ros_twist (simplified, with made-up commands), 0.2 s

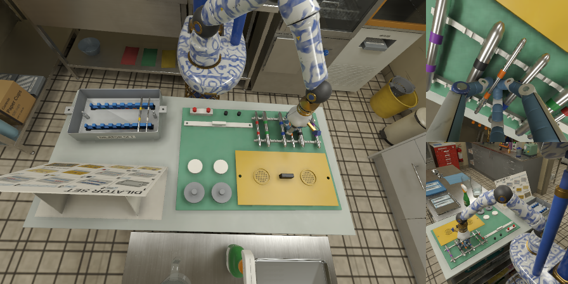R 405 389 28, -1 8 -100, 3 -100 -8, 5, tips 0 -16 146, 7 5 145, -5 5 145. Base. Camera 811 1 732, -42 7 -91, -2 100 8

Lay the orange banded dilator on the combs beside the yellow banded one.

twist: {linear: {x: 0.000, y: -0.004, z: 0.082}, angular: {x: 0.00, y: 0.00, z: 0.00}}
gripper: {position: 0.000}
thumb: {thumb_x: 0.000, thumb_y: 0.000, thumb_z: 0.000}
index: {index_x: 0.000, index_y: 0.000, index_z: 0.000}
middle: {middle_x: 0.000, middle_y: 0.000, middle_z: 0.000}
cmd_vel: {linear: {x: 0.000, y: 0.000}, angular: {z: 0.00}}
